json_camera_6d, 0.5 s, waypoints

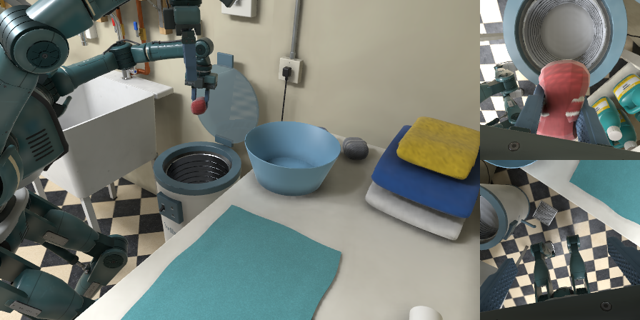R -108 -202 705, -2 84 54, 18 53 -83, 110. L -151 -211 1240, -12 85 52, 98 17 -5, 35. Camera 1433, 2 -84 -54
{"right": {"position": [-0.108, -0.202, 0.705], "rotation": [0.983, -0.086, 0.162, 0.182, 0.533, -0.826], "gripper": 0.110}, "left": {"position": [-0.151, -0.211, 1.240], "rotation": [0.129, -0.506, 0.853, 0.985, 0.168, -0.049], "gripper": 0.035}}

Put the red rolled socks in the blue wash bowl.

{"right": {"position": [-0.108, -0.203, 0.705], "rotation": [0.983, -0.086, 0.161, 0.182, 0.533, -0.826], "gripper": 0.110}, "left": {"position": [-0.116, -0.244, 1.169], "rotation": [0.402, -0.592, 0.699, 0.912, 0.193, -0.362], "gripper": 0.034}}
